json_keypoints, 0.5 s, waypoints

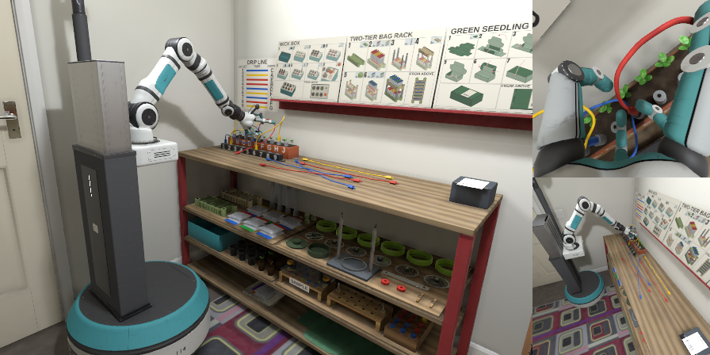R 810 32 919, 85 -19 -48, -49 4 -87, 47, tips 0 -32 132, 113 -37 129, 18 25 132, -18 25 133, -113 -36 129. Base. Camera -622 -1312 1173, 71 65 -27, 68 -74 2
{"arm": {"points": [707.3, 55.0, 976.8, 825.9, 30.5, 947.8, 793.5, 33.4, 889.6], "thumb": [0.0, -31.6, 132.2], "index": [112.9, -36.9, 128.6], "middle": [18.3, 25.0, 132.4], "ring": [-18.3, 25.5, 132.6], "little": [-113.2, -36.1, 129.0]}, "base": [0.0, 0.0, 0.000]}

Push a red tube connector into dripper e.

{"arm": {"points": [711.9, 53.1, 988.8, 823.9, 28.6, 945.0, 796.7, 34.1, 902.1], "thumb": [0.0, -22.8, 132.2], "index": [112.8, -36.7, 128.6], "middle": [13.8, 19.1, 132.5], "ring": [-13.8, 19.1, 132.6], "little": [-112.9, -35.2, 128.7]}, "base": [0.0, -0.1, 0.000]}
